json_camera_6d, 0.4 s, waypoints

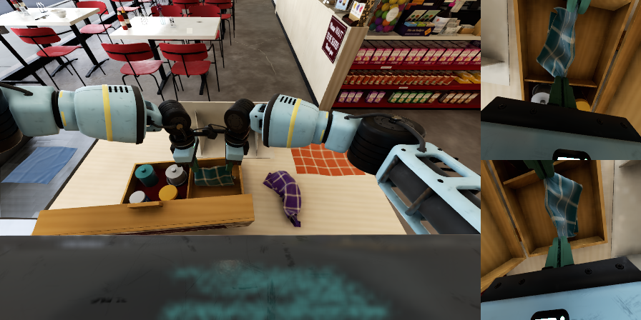R -39 23 609, -19 67 72, -6 -74 67, 3. L -156 27 607, 7 65 75, -1 76 -66, 2. Base. Head 0 52. Camera 623, 0 -62 -78
{"right": {"position": [-0.039, 0.023, 0.609], "rotation": [-0.979, -0.085, -0.185, -0.062, -0.740, 0.670], "gripper": 0.003}, "left": {"position": [-0.156, 0.027, 0.607], "rotation": [0.998, -0.036, -0.055, -0.009, 0.755, -0.655], "gripper": 0.002}, "base": [0.000, 0.000, 0.000], "head": [-0.002, 0.899]}

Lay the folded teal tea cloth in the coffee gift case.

{"right": {"position": [-0.036, 0.084, 0.623], "rotation": [-0.979, -0.111, -0.173, -0.055, -0.671, 0.740], "gripper": 0.000}, "left": {"position": [-0.153, 0.088, 0.621], "rotation": [0.998, -0.041, -0.051, -0.009, 0.686, -0.728], "gripper": 0.002}, "base": [0.000, 0.000, 0.000], "head": [-0.004, 0.899]}
